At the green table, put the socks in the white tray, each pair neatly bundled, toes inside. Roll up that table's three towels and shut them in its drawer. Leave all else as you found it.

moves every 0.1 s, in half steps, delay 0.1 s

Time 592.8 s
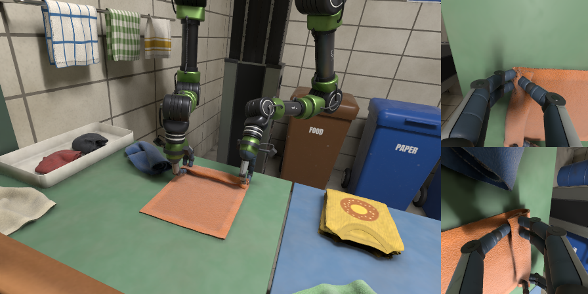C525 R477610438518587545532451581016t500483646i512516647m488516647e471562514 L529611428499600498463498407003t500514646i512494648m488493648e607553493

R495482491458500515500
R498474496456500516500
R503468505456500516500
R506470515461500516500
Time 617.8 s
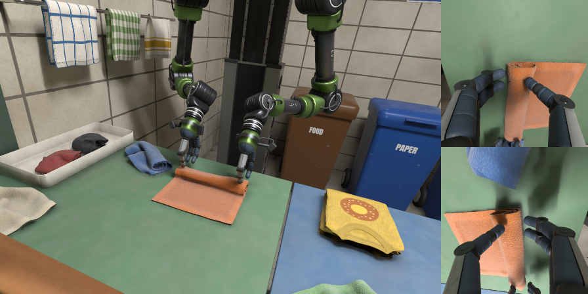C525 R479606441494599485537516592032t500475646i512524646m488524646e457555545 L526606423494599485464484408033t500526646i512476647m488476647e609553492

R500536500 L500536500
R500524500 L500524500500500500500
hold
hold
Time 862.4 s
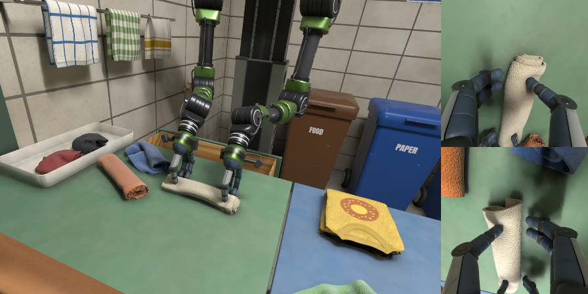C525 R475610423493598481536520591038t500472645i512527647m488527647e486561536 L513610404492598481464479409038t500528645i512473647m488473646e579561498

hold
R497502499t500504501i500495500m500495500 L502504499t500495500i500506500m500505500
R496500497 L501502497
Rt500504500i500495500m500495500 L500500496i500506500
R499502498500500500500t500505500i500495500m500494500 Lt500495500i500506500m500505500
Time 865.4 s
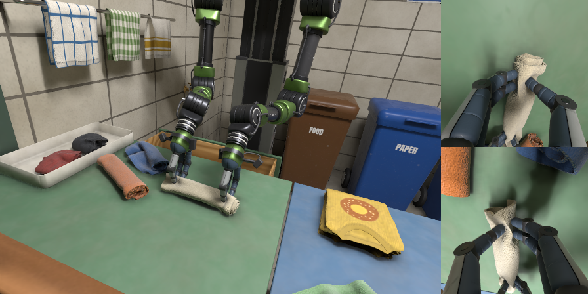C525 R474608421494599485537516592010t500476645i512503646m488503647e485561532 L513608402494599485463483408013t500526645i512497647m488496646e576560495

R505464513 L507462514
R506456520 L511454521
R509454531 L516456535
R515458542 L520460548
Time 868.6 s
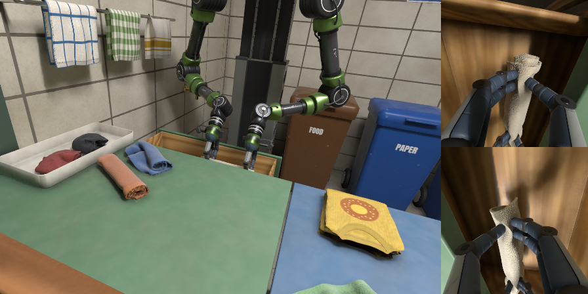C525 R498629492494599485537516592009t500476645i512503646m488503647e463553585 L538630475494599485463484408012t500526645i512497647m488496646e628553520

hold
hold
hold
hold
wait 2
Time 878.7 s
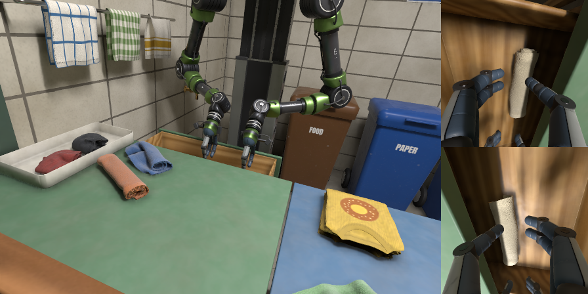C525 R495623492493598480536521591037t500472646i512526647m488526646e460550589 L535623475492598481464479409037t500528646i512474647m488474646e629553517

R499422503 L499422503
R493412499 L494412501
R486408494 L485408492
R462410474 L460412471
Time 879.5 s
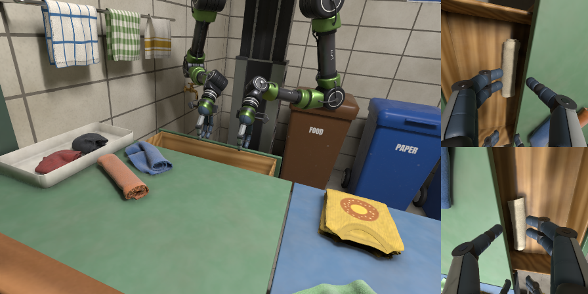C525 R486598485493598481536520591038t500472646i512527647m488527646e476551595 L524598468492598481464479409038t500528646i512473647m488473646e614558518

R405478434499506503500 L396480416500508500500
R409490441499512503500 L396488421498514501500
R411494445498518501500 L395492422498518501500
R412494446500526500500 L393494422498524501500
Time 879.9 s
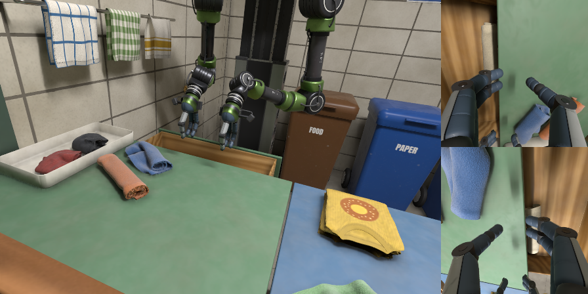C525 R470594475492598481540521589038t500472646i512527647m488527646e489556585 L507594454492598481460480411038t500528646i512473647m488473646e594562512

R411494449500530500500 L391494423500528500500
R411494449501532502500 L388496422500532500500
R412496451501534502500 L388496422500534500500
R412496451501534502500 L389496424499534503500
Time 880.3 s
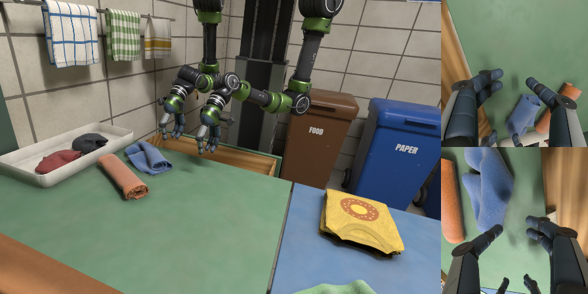C525 R456594466489598483554520582038t500472646i512527647m488527646e491560571 L489594442490598483446480418038t500528646i512473647m488473646e577562504

R412496451500532500500 L389494424499532503500
R411496449500528500500 L389494429501528502500
R410496447500524500500 L390496431500524500500
R410498447502518499500 L392498434500518500500
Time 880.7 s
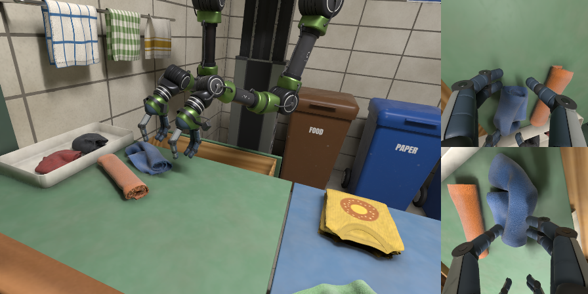C525 R441594458487598485567520571038t500472646i512527647m488527646e488562556 L471594429487598486433481429038t500528646i512473647m488473646e561557493

R412502446502512499500 L398502438500512500500
R418514450504506498500 L409512446504506498500
R427526454503502496500 L423524454504502495500
R442530462504500495500 L439530464504500495500
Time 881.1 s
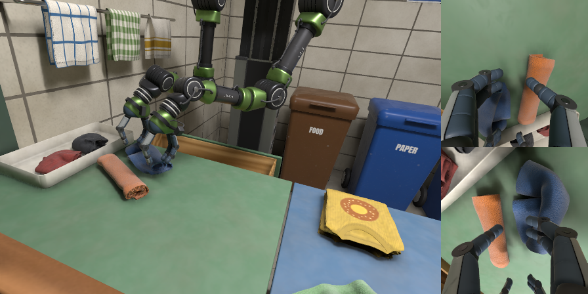C525 R427595449487598488572518567038t500472646i512527647m488527646e482562543 L454595419487598488428482433038t500528646i512473647m488473646e546548483

R458528470 L455528474503500496500
R472518481504500498500 L472520485502500499500
R486512489 L485512492502500499500
L494504496
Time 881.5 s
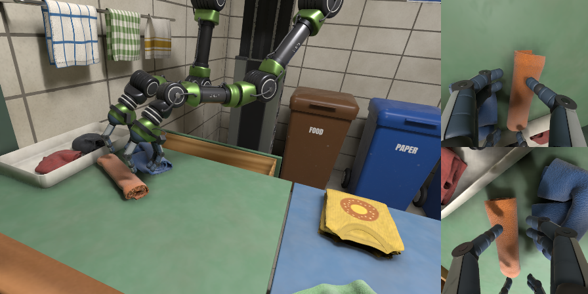C525 R419600444490599490572514568038t500472646i512527647m488527646e478561537 L447600415490599490427485433038t500528646i512473647m488473646e538542479

hold
hold
hold
hold
hold
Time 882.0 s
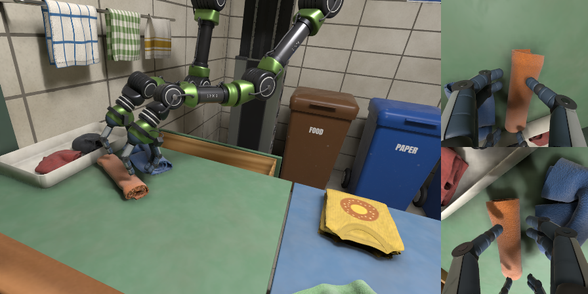C525 R419600444490599490572514567038t500472646i512527647m488527646e478561537 L446600414490599490427486433038t500528646i512473647m488473646e538541478

hold
R504496503 L504496503
hold
hold
R503498501
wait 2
R502500499500502500500t500499500i500502500m500502500 L499502498500502500500t500502500i500498500m500499500
R498506496500504500500 L496506493
R495514496 L493514490500504500500t500501500
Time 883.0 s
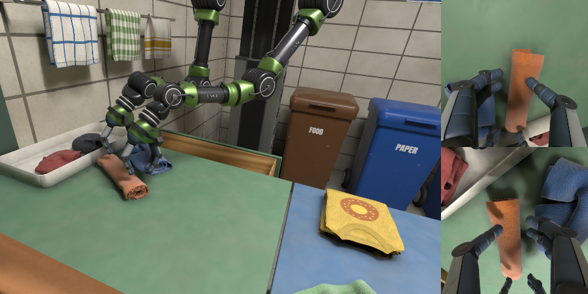C525 R419600444490599490573514567040t500471646i512528647m488528646e478561536 L446600414490599490427486433040t500529646i512472647m488472646e537541478

R495522496500506500500t500499500 L490520489500506500500
R496526497 L493528495
R499532498 L496530497499502503500
R502534499497500504500 L500536500497500504500
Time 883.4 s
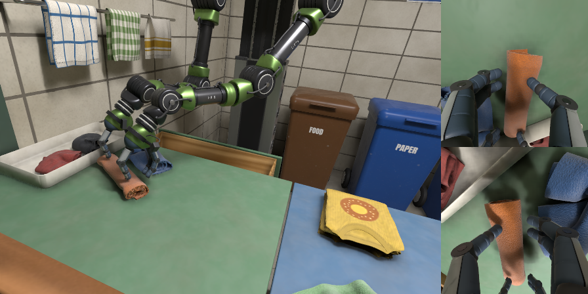C525 R418605443490599491575514565041t500470646i512529647m488529646e478561536 L444604413490599491425486435041t500530646i512471647m488472646e535538476

R503536501496500505500 L503538501496500505500
R504532503496500505500 L504532503496500505500
R504526503496500505500 L504524503496500505500
R503516501 L504516503
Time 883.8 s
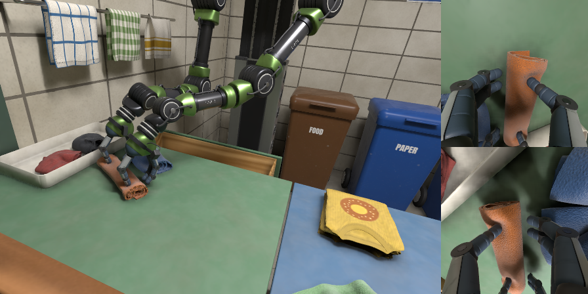C525 R418610443487599489574517565041t500470646i512529647m488529646e479561537 L444610413487599488426483435041t500530646i512471647m488472646e535538476

hold
R501504502
hold
hold
R500502500t500505500i500495500m500495500 L502500499t500495500i500505500m500505500
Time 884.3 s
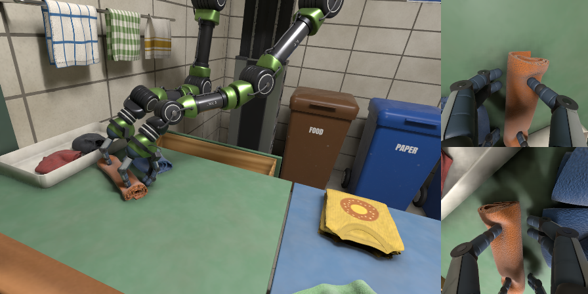C525 R418611443486598487574519565041t500470645i512529647m488529646e479561538 L444611413486598487426481435041t500530646i512471647m488472646e535539476

R496500497 L499500498
R496498497i500495500 L498498496t500495500i500505500
R496498497t500505500i500495500m500495500 L498498496t500495500i500505500m500504500
R497498499t500505500i500495500m500495500 Lt500495500i500505500m500504500
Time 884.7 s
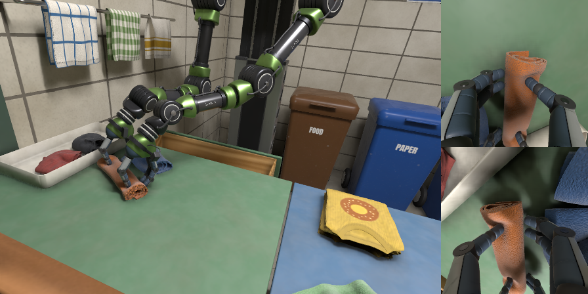C525 R417610442486598487574519565032t500475645i512523647m488524646e479561537 L443610412487598487426482435032t500526646i512477647m488477646e535538476

R497498499i500495500 L499498498t500495500i500505500m500505500
Rt500505500i500495500m500495500 L499498498t500494500i500505500m500505500
R500498500502500499500t500505500i500495500m500495500 L499496498502500499500t500494500i500505500m500505500
R500498500t500505500i500494500m500495500 Lt500499500i500506500m500505500
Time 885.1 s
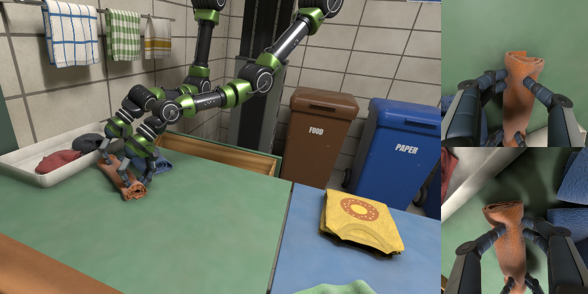C525 R417610442486598488574518565024t500478646i512519647m488519647e478561536 L442610412487598488426482435024t500522646i512481647m488480647e534537475

R500498500504500498500t500501500i500494500m500495500 L502498499504500498500i500506500m500506500
R498498501504500495500i500493500m500494500 L502498499503500496500t500500499i500506499m500506499
R497498499504500495500t500500499i500493499m500494499 L499496498504500495500i500506499m500507499
R497498499504500495500i500492499m500493499 L499498498504500495500i500506499m500507499
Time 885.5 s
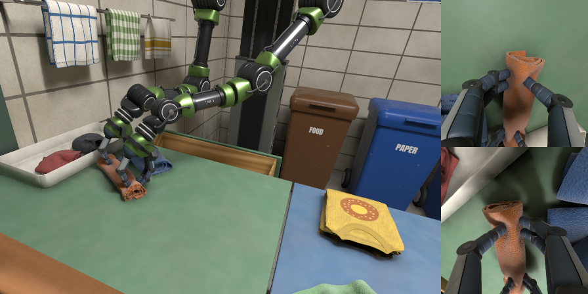C525 R416609442488599489574516565021t500477646i512514648m488515647e477561535 L442609411488599489426484435021t500524646i512486647m488485647e533535474

R499498498504500495500i500492498m500493499 L499498498504500495500i500506500
Rt500501500i500492499 Lt500499500i500506500m500506500
Rt500501500i500492499m500494499 Li500506500m500506500
R501500502t500501500m500493499 Li500507499m500507499
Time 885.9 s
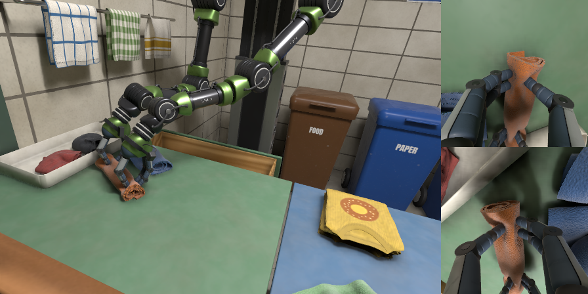C525 R416609441490599491574514565018t500475646i512510648m488511647e477561534 L442609411490599491425486435019t500525646i512489648m488488648e531533473

Ri500492499 Li500508499m500508499
Ri500491498m500493499 Li500508499m500508499
Rt500502499m500493499 Li500508499m500508499
Ri500495498m500493499 Lt500497499i500505498m500506498
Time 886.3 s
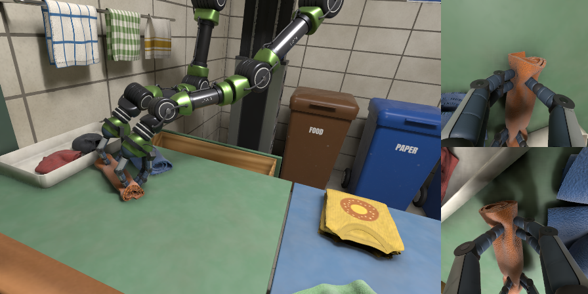C525 R416609441490599491574514565016t500473646i512506648m488508648e477560534 L442609411490599491425486435017t500527647i512493649m488493648e531533473

Rt500502499m500492499 Lt500492498i500507497m500507497
Rt500505499i500494498m500496498 Lt500487496i500510495m500509495
Rt500506499 Lt500484495i500512494m500511495
Rt500510497i500491496m500495496
R501498502t500514496i500489494m500491495 L503498501
R501496502 L503494501
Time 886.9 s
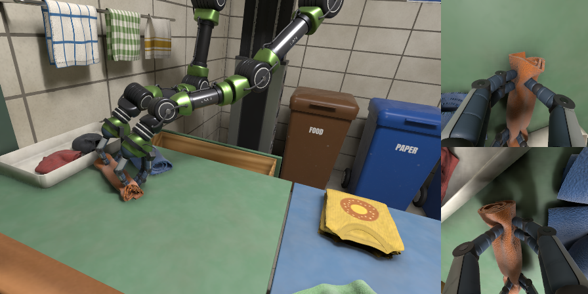C525 R416609441490599491574514565013t500474645i512504647m488505646e477561534 L442609411490599491425486435013t500525645i512495647m488495647e531533473

R503488501i500490495 L504486503
R504478503498500501500 L505478502498500501500
R505464502 L507464501499498503500
R507450501497498504500 L512448501497498504500
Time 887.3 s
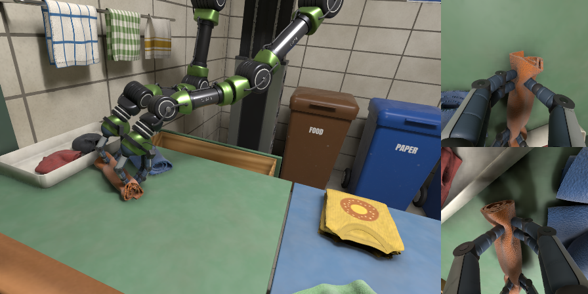C525 R416607441490599490574514565012t500475645i512503647m488505646e477561534 L442607411490599490425486435012t500524645i512496647m488495647e532535474

R515434499497496504500 L520432503497496504500
R523422502497494504500 L531422509497494504500
R539416505497490504500 L549416517497490504500
R553416511499486503500 L569416525496486502500
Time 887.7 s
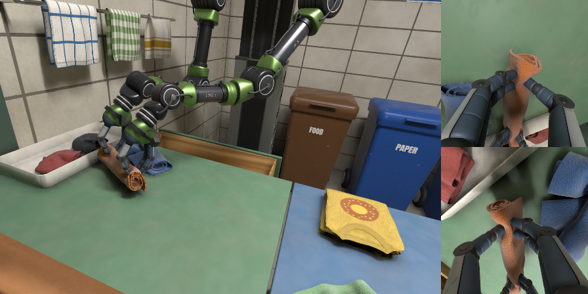C525 R419595441488599488572517567011t500475645i512503647m488505646e478561535 L446595412488599489428483433011t500524645i512496647m488495647e538541477

R566426515499484503500 L584428531498484501500
R574442521500484500500 L590444535500482500500
R579460522500484500500 L594460539500482500500
R581470526500484500500 L596470543500482500500
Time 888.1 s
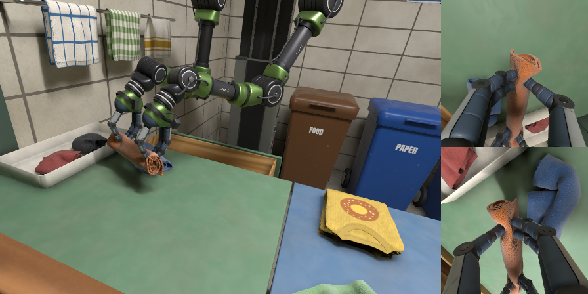C525 R430585444488598487566518573011t500475645i512503647m488505646e481562539 L459585417488598487434482427011t500524645i512496647m488495647e549550484

R584478529500482500500 L601478547500484500500
R587480534500482500500 L603480551500484500500
R592484538500482500500 L607484555499484498500
R593486542500484500500 L606486558501482497500
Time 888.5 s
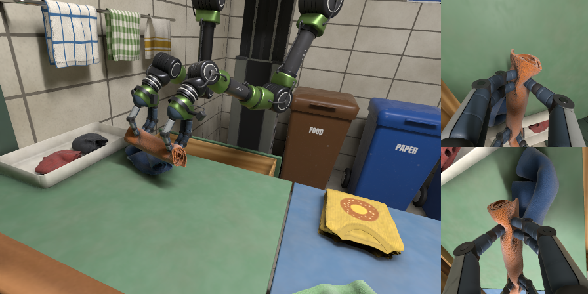C525 R444582449489598486558518579011t500475645i512503647m488505646e485562547 L475582425489598485441482421011t500523645i512496647m488495647e561557492

R592490543500484500500 L605490561501484497500
R588492545499484498500 L602494562502484499500
R585496548501486497500 L599496566500486500500
R585498551502486499500 L596498568500486500500
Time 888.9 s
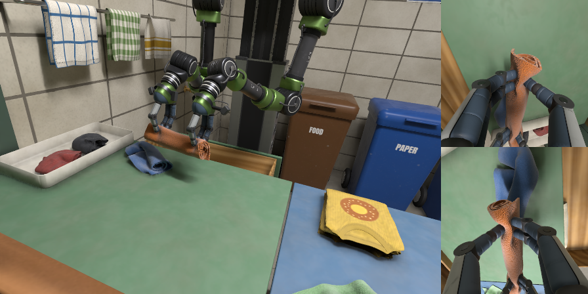C525 R458581456491598485551518584011t500476645i512503647m488505646e487562557 L492581435490598485448482416011t500523645i512496647m488495647e574561501

R586502555502486499500 L595500571500486500500
R586504557500486500500 L596504572502486499500
R586506562500488500500 L595506575502486499500
R585506564500488500500 L594508578499486498500
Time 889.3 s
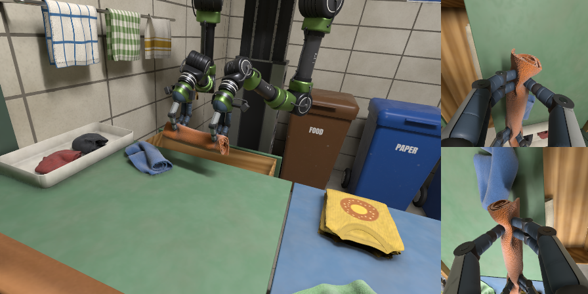C525 R472581464491598484545518588011t500476645i512503647m488504646e486561569 L507581446491598484455482413010t500523645i512496647m488495647e589562510

R581510566500488500500 L589510578499488498500
R577512566499490498500 L585512578500490500500
R570514567499490498500 L578514577502492499500
R564518568 L572518578502492499500
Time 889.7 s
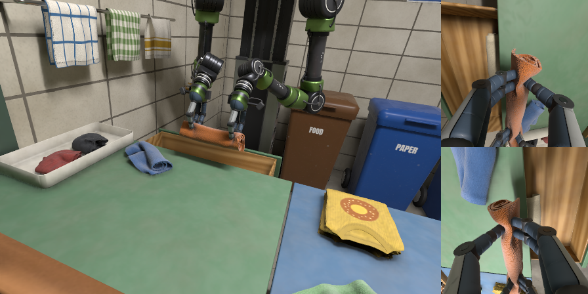C525 R485583475493598483540518590011t500476645i512503647m488504646e479557581 L521583458492598484460482410010t500523645i512496647m488495647e606560518

R559530571502494499500 L563530580
R554548575502496499500 L557550581500494500500
R548568572502496499500 L550568575
R539584563 L543584566
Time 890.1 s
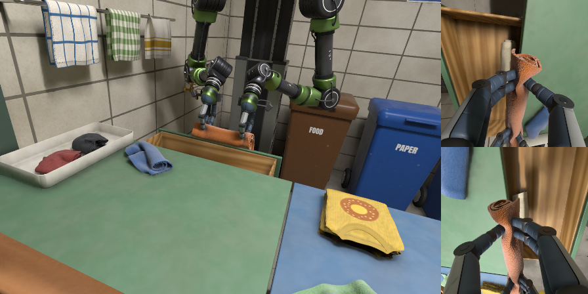C525 R494590486493598484537518591011t500476645i512503647m488504646e467553588 L531590471493598483463482409010t500523645i512496647m488495647e622556519

R527596549498498501500 L530596550500498500500
R517604534 L520604535498498501500
R509606522496498500500 L510606520496498502500
R505606513494498501500 L508606512495500503500
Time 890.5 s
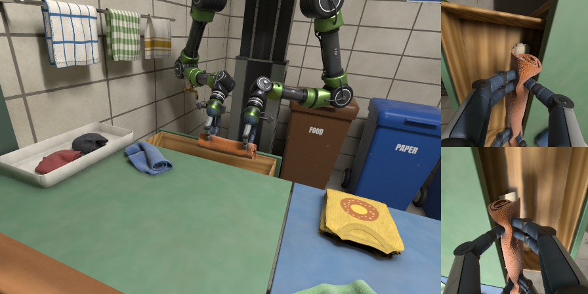C525 R498606493493598483536519591011t500476645i512503647m488504646e458550589 L535606478493598482464481409010t500523645i512496647m488495647e630552515

R502598508492500502500 L505598504495500503500
R500586504493500504500 L504586503495500503500
R500568500495500503500 L500568500495500503500
R499552498 L500552500495500503500
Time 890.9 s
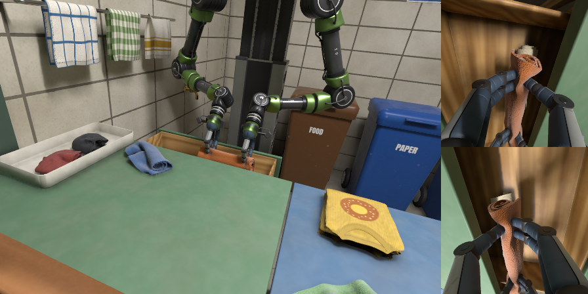C525 R498621494491597479536523590010t500476645i512502647m488504646e456550586 L535621478492597479464478409010t500523645i512496647m488495647e630553513

R499536498 L501536497
R499522498498500501500 L500522500
R500512500 L500512500
hold
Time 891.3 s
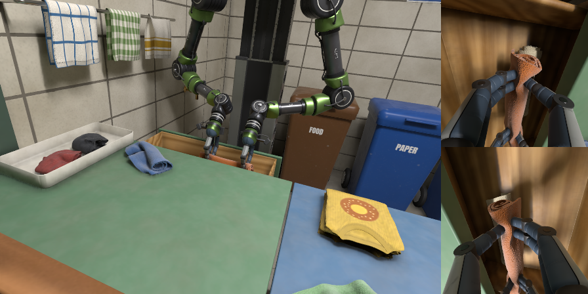C525 R498625493491597478536524590010t500476645i512502647m488504646e457551585 L535625478491597478464476410010t500523645i512496647m488495647e629553513

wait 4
L500500500
R497500499
L499500498
hold
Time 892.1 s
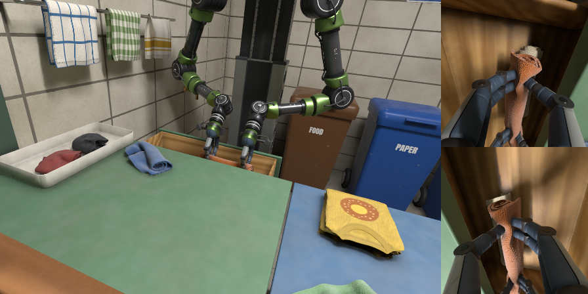C525 R498626493491597478536524590010t500476645i512502647m488504646e457551585 L535626478491597478464476410010t500523645i512496647m488495647e629553513

L500500500
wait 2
R498502501498500501500 L500502500
R498506501 L500506500497500499500
R500516500496500500500 L499516498496500500500
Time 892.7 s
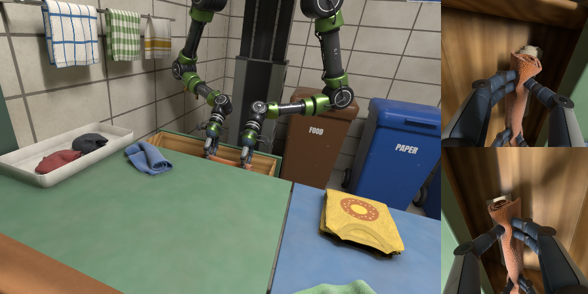C525 R497626493491597477536524590010t500476645i512502647m488504646e457551585 L535626478491597478464476410010t500523645i512496647m488495647e629553513

R500524500494500501500 L501524497494500501500
R501532502 L503532501495498503500
R503536505 L504536507
R506536515 L508536516
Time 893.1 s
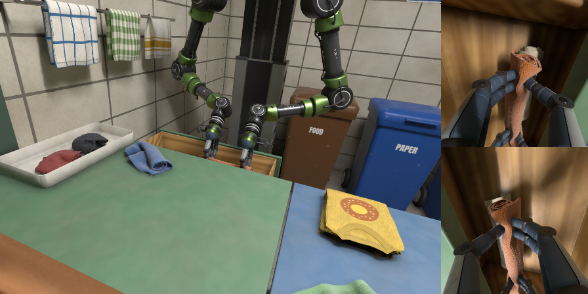C525 R497630493490596475536527589010t500476645i512502646m488504646e456551584 L534630478490596475464473411010t500523645i512496647m488496647e628554511

R509534527502500499500 L511534526502500499500
R512532532504500500500 L514532531504500498500
R513532534506500499500 L515532533505500497500
R513530534506500499500 L515530533507500496500
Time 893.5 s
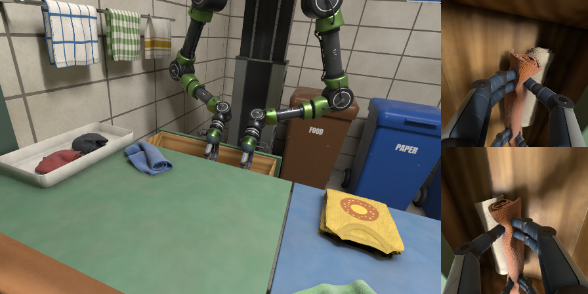C525 R499636497490597476536526590010t500476645i512502646m488504646e454552580 L536636482490597476464474410010t500523645i512496647m488496647e627554508

R513530534507500496500 L514530531507500496500
R512530532509500495500 L514530531510500497500
R512530532509500495500 L514530531510500497500
R510528529510500497500 L513528529510498497500
